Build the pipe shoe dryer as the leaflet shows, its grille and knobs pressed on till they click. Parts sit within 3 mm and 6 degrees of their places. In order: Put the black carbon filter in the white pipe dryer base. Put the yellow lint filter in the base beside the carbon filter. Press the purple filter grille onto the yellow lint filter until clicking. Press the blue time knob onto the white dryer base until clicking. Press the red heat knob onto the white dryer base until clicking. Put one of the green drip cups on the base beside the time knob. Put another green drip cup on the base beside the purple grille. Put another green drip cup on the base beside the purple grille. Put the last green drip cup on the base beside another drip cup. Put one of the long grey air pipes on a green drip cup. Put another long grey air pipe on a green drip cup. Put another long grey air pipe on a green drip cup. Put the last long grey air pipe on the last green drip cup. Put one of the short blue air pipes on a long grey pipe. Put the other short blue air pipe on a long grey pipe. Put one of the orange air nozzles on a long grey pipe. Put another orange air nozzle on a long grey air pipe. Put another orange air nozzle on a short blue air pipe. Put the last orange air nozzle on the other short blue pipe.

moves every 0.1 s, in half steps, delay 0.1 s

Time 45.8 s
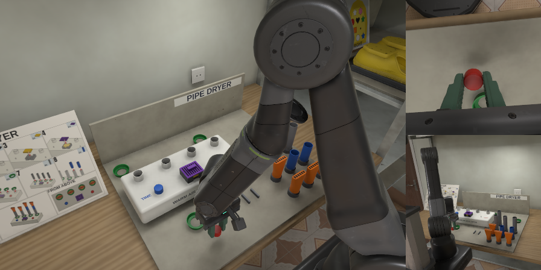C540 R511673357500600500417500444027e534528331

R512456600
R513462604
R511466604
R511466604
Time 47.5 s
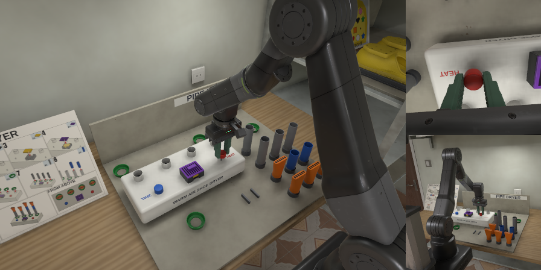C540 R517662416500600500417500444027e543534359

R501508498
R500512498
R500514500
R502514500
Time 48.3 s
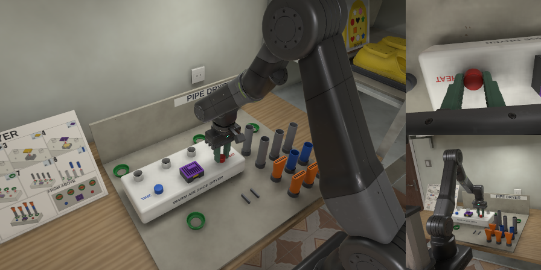C540 R517666416500600500417500444027e541537362

R502528500
R502528500
hold
hold
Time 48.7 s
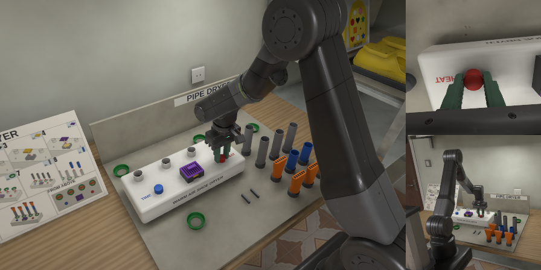C540 R516667416500600500417500444027e541537362

hold
R504510499
R504498499
R504494499
hold
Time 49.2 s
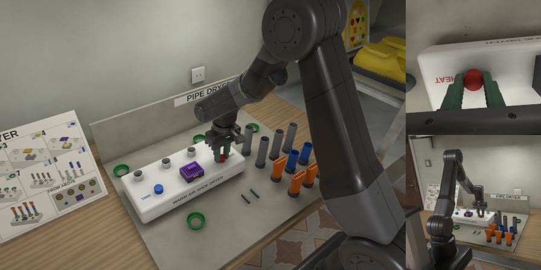C540 R516667416500600500417500444027e541537362

hold
R501498498500500500500
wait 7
R501498498500500500514
hold
hold
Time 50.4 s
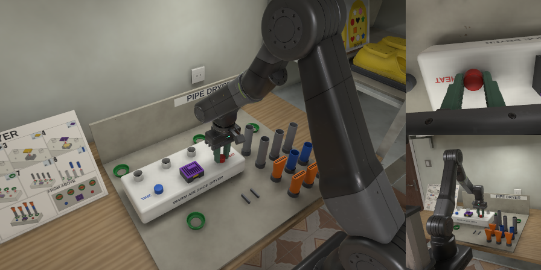C540 R516667416500600500417500444027e541537362

hold
R500494500500500500533
R502474500
R501454494
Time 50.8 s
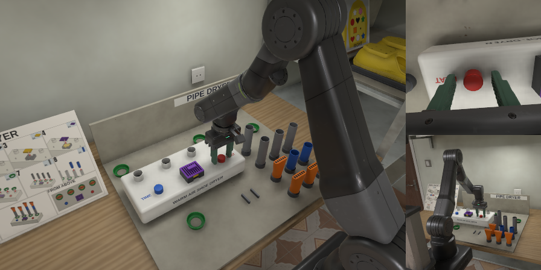C540 R516666416500600500417500444072e542536360

R495446479
R486452460
R474470436500498500500
R465490416
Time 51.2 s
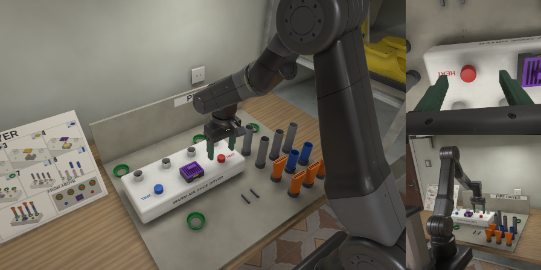C540 R514655410500600500417500444074e545530351

R461506407
R461518405
R463526406
R463532408
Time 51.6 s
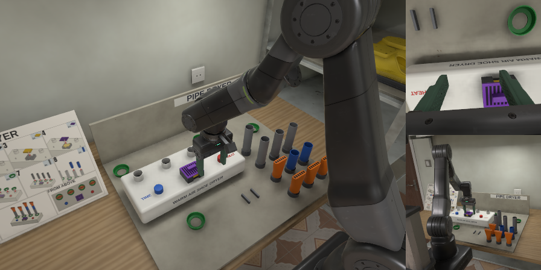C540 R505658390500600501418501443074e541528341

R464540412
R468546419
R476552434
R482554451
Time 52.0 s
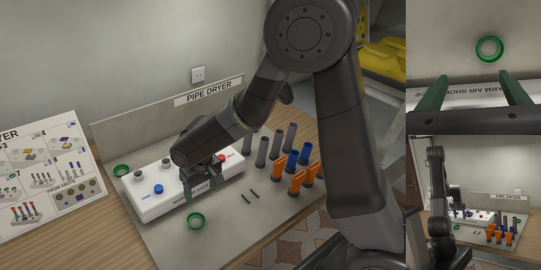C540 R498667371500600501418501443074e531531336

R491550471
R497538488
R501518496
R502504500
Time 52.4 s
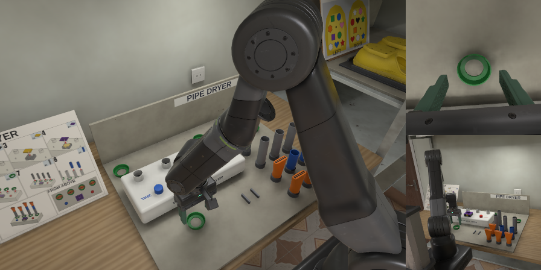C540 R496677366500600500418500443074e524535336

R502498500
hold
R502502500
R502516500
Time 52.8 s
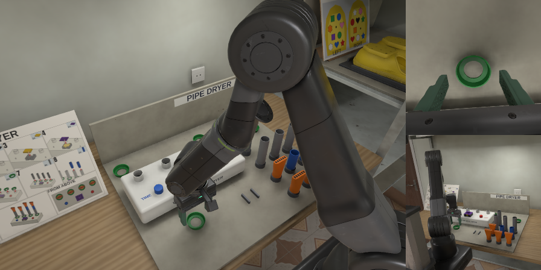C540 R496677366500600500418500443074e524536336

R502530500
R502532500
R502524500
R502512500
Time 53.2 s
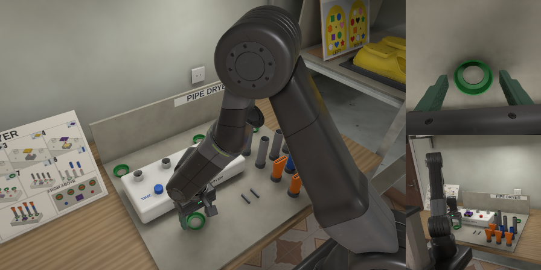C540 R496684366500600500418500443074e519540338

hold
hold
R502500500500500500477
hold
hold
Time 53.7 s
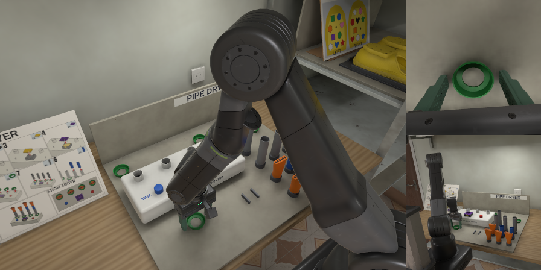C540 R495684366500600500418500443074e519540338

hold
hold
hold
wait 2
R502476501
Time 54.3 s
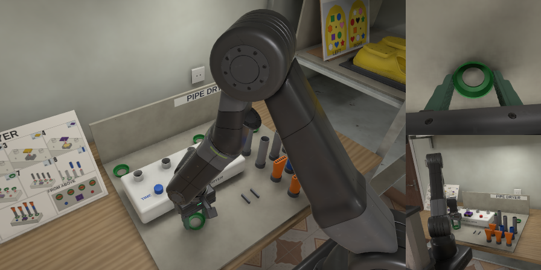C540 R495684366500600500418500443055e519540338

R499452502
R489432507
R479422513
R464420523
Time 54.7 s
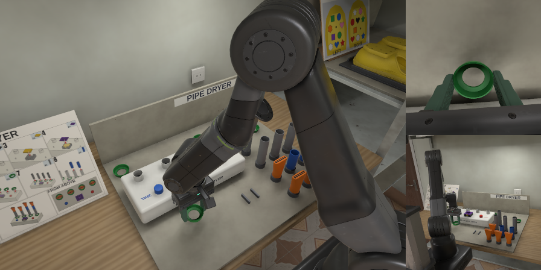C540 R493671368500600500418500443055e528533335

R450428533
R436442540
R425452547
R418464551
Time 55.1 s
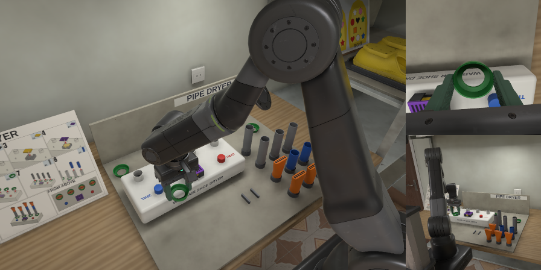C540 R479658376500600500418500443055e529532336

R416476553
R414484554
R414488554
R423500547
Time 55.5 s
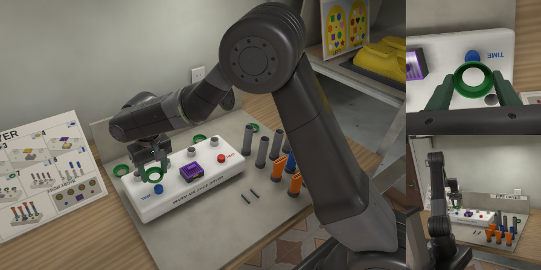C540 R460654388501600500418501443055e519541342

R436512540
R459522526
R480526513
R493516506
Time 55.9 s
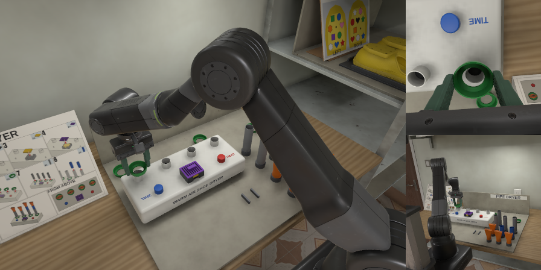C540 R450658394500600500418500443055e512550346

hold
hold
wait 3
R504502499
R501508498
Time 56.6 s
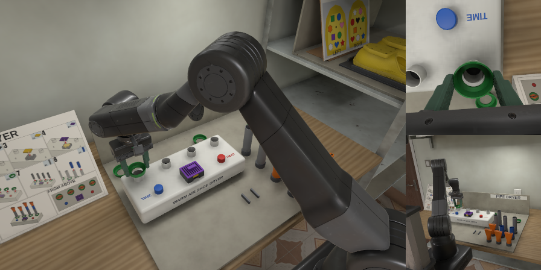C540 R449659395500600500418500443055e511551346

R502510500
R502510500
R504510499
R504510499
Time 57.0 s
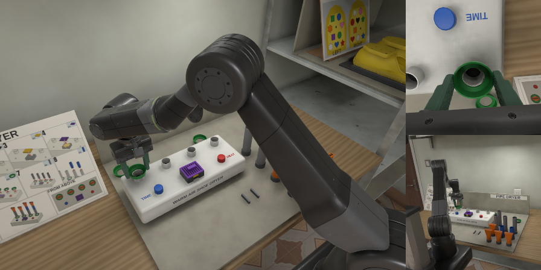C540 R449661395500600500418500443055e510552347

R502508500
R502508500
R502510500
R502510500
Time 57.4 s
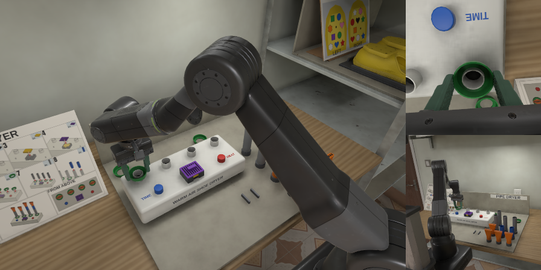C540 R449664394500600500418500443055e509553347

R502510500
R502508500
R504506499500500500514
hold
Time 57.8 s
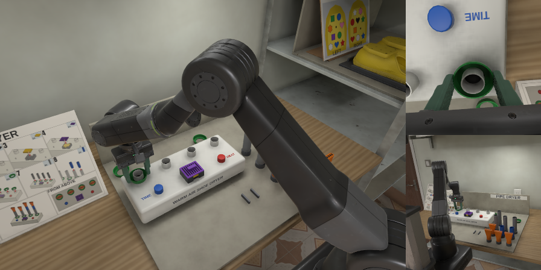C540 R449666394500600500418500443055e509554348

R502500500
hold
hold
hold
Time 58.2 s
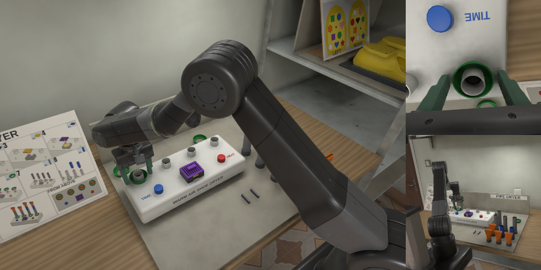C540 R449667394500600500418500443069e508554348

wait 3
R502476501500500500505
R499458504
R489456513
R476472526
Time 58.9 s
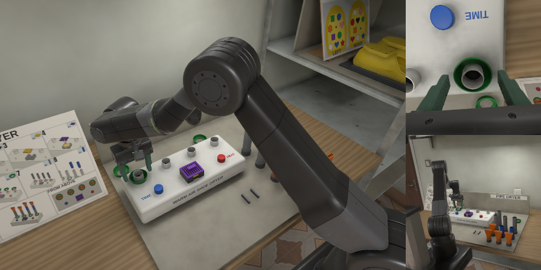C540 R448661395500600500418500443069e510553347

R456496548
R441516562
R437536564
R441544562
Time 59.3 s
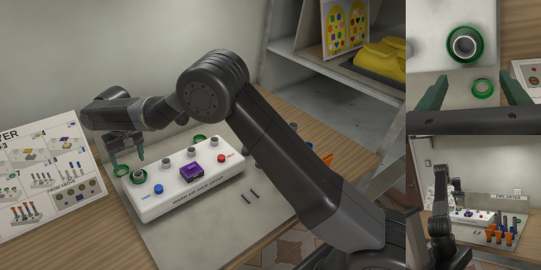C540 R437662406501600500418501443074e502568355

R453550551500500502500
R466552537
R480546521
R492536510
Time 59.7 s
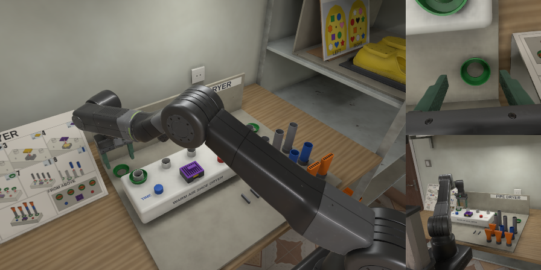C540 R428673416501600500418500443074e495586360

R499518502
hold
hold
hold
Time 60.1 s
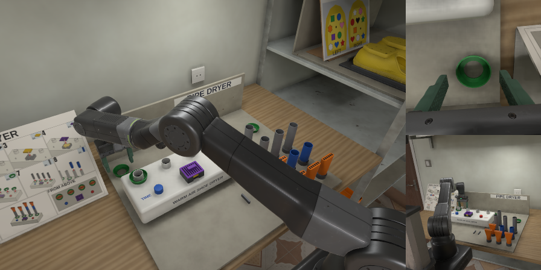C540 R427677417500600500418500443074e494588361

hold
R502514500
R502530500
R502534500
R502524500
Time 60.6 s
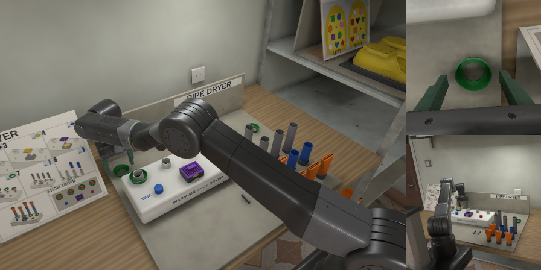C540 R427682417500600500418500443074e494591361

R504512499
hold
R502498500
R502498500500500500477
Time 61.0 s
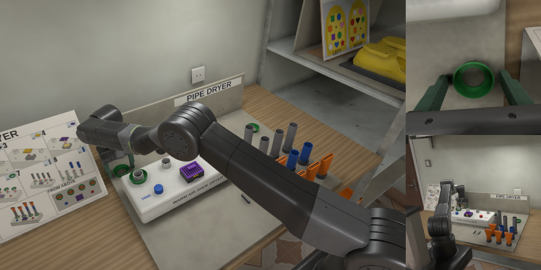C540 R427684417500600500418500443074e493592361

hold
hold
hold
hold
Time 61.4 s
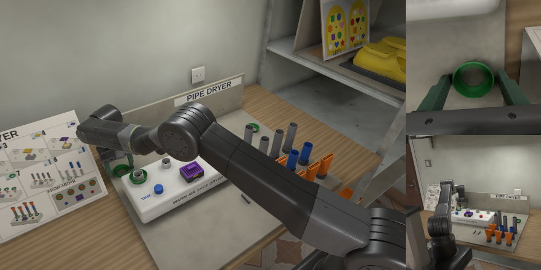C540 R427684417500600500418500443056e493593361

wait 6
R504496501
hold
hold
hold
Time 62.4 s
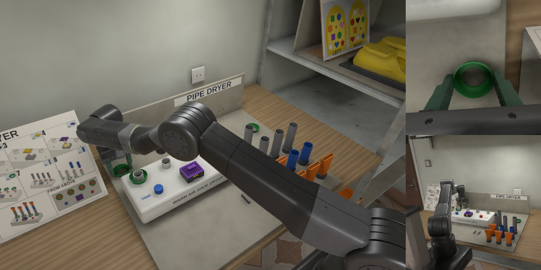C540 R427684417500600500418500443056e493592361

R504476499
R508452498
R519430495
R535422492
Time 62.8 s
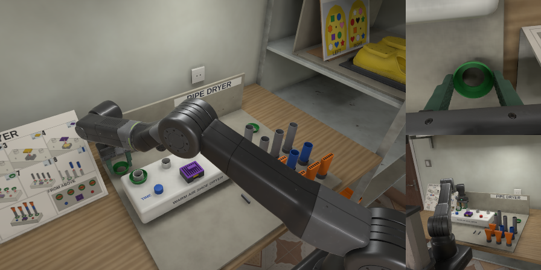C540 R428678417500600500418500443056e496585361

R555420489
R571430487
R585442484
R592452482
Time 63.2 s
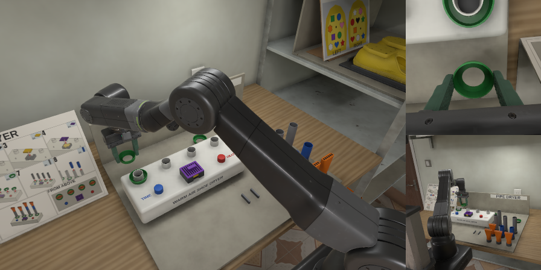C540 R440662415500600500418500443056e506564357

R596460481
R598470480
R590484482
R577500486
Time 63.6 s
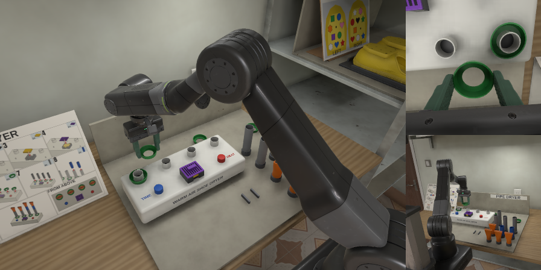C540 R461655410500600500418500443056e519547354

R551516492
R528524495
R510518498
hold
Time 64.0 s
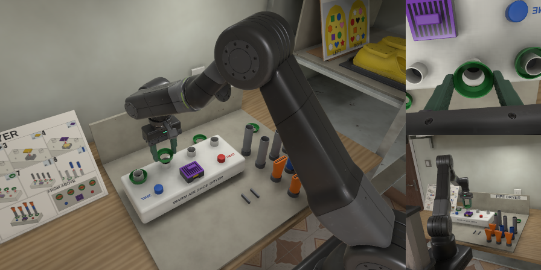C540 R470658409500600500418500443056e521545354

R501498498
hold
hold
hold
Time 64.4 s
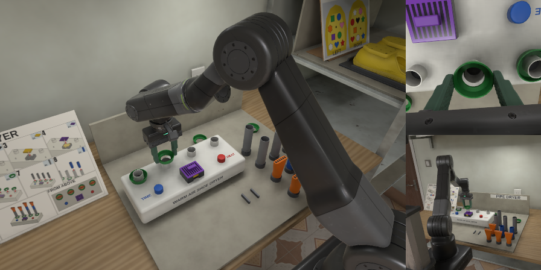C540 R470658409500600500418500443056e521545354

R502500500
R502506500
R502510500
R502510500
R502508500
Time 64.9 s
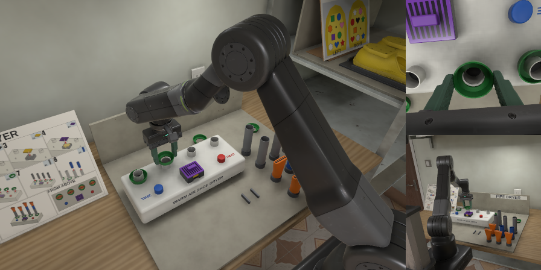C540 R470661409500600500418500443056e520546354

R502510500
R502510500
R502510500
R501510498
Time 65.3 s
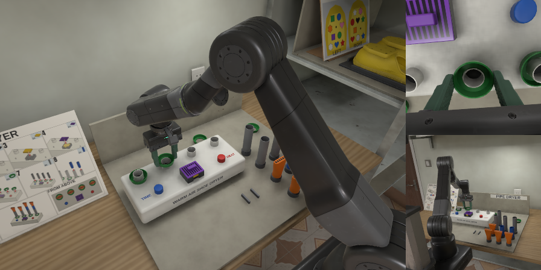C540 R470663409500600500418500443056e520547355

R503510497
R504508499
R502508500
R502510500500500500514
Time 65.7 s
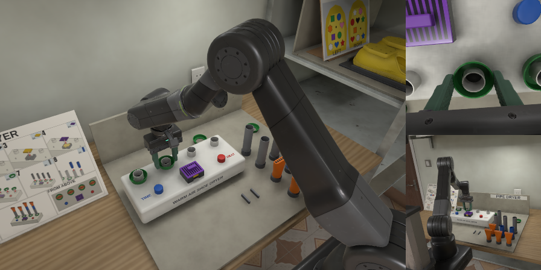C540 R470665409500600500418500443056e519548356

R502506500
R502502500
hold
hold
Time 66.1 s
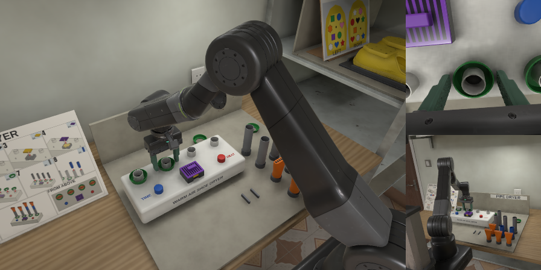C540 R470667409501600500418500443070e518549356

hold
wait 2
R502474501500500500504
R505452505
R512444518
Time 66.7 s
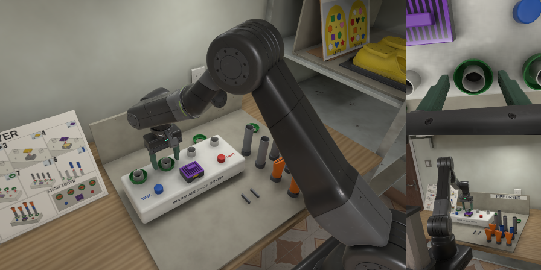C540 R470662409501600500418500443074e520547355

R523454538
R536474563
R544494582
R551514591
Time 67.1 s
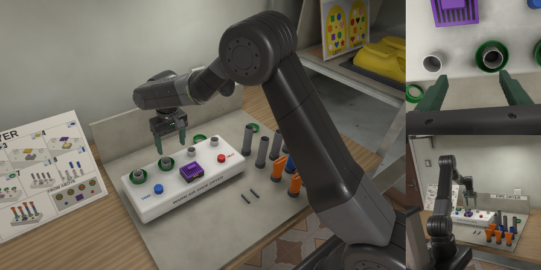C540 R477656422501600500418500443074e525547361

R551524591
R551528591
R551530591500500502500
R550534589
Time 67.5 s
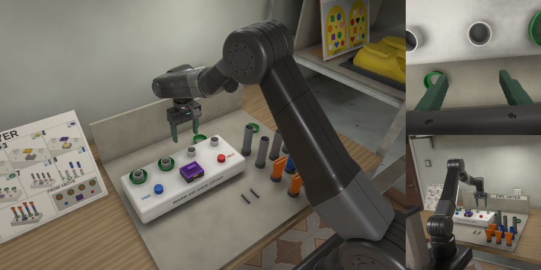C540 R487662442500600499418500443074e527555374

R547538585
R541544575
R533548560
R521544536
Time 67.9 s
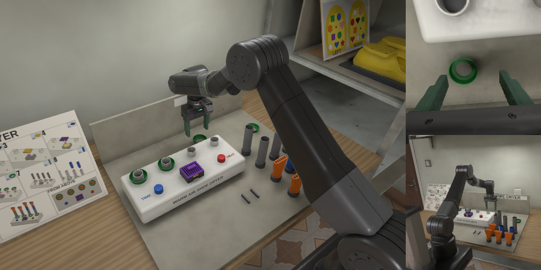C540 R496672459500600499418499443074e530566386

R511536518
R503520505
hold
hold
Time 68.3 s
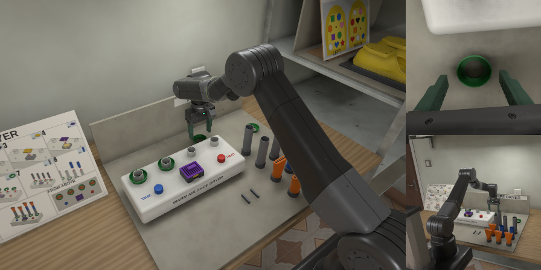C540 R498677461500600499418500443074e529570389

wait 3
R500498498
R497498497
hold
hold
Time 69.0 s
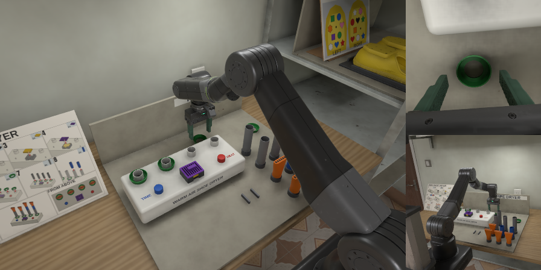C540 R497677461500600500418500443074e529570388

hold
R502516500
R502532500
R501534498
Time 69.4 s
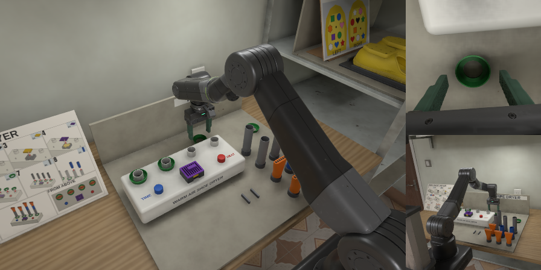C540 R497679461500600500418500443074e529572389

R501524498
R501512498
hold
hold
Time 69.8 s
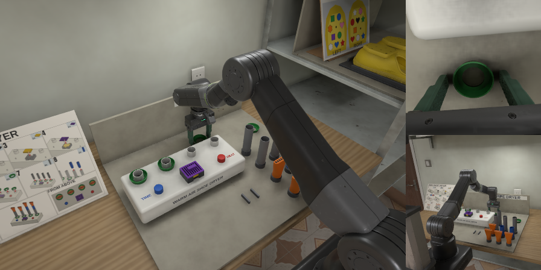C540 R497684461500600500418500443074e528574390

R500498498500500500477
hold
hold
R502500500
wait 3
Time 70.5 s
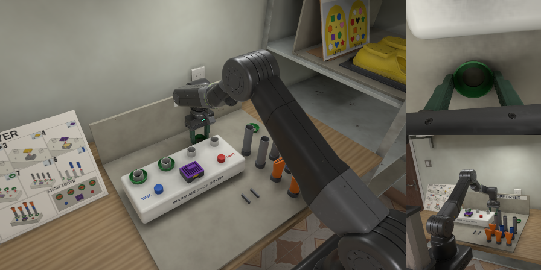C540 R497684461500600499418500443056e528574390

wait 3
R501476498
R501452494
R499428486
R497416478
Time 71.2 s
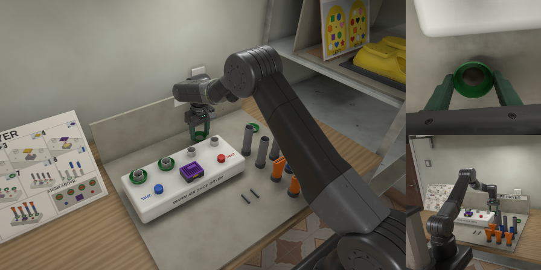C540 R497675460500600500418500443056e529569387

R495414462
R491424447
R489438431
R487450419
